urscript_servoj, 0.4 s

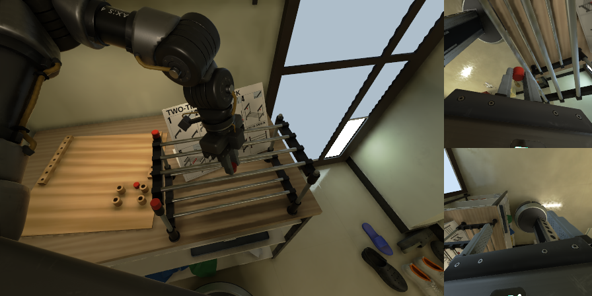R joints 151 59 -133 126 -84 29 -155, 383 -420 394, 0 0 -100, -84 -54 0, 110. L joints 111 20 -103 120 -59 16 87, 416 56 300, -9 -26 -96, 95 -30 -1, 21. Torso joints 844. Head 13 49. Camera 127 17 707, 64 14 -76, 22 -98 0
servoj([2.6317, 1.0299, -2.3193, 2.2039, -1.4654, 0.5103, -2.7061]) # right
rq_move(0) # right
servoj([1.9294, 0.3568, -1.7931, 2.1020, -1.0327, 0.2766, 1.5108]) # left
rq_move(205) # left
set_torso([0.844])
set_head([0.2213, 0.8613])

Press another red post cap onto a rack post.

servoj([2.6325, 1.0318, -2.3200, 2.2028, -1.4661, 0.5107, -2.7087]) # right
servoj([1.8920, 0.0906, -1.7609, 1.8218, -1.0477, 0.2721, 1.6114]) # left
rq_move(255) # left
